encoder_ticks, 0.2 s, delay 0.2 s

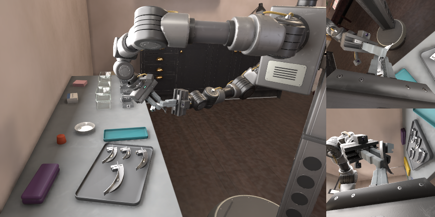R joints 29 -9 -69 74 -2 8 -61, 443 308 168, 28 95 17, -3 18 -98, 0. L joints 96 40 -120 79 -71 52 110, 465 303 156, -49 -47 -73, 11 80 -59, 15. Torso joints 777. Camera -44 1054 553, 50 -76 -41, -83 -56 3
2382,1949,1266,2892,2023,2141,1359,0,3139,2507,679,2951,1235,2637,3298,15,777

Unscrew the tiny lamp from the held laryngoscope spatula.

2388,1937,1264,2866,2018,2137,1363,0,3140,2507,683,2950,1230,2656,3300,0,777
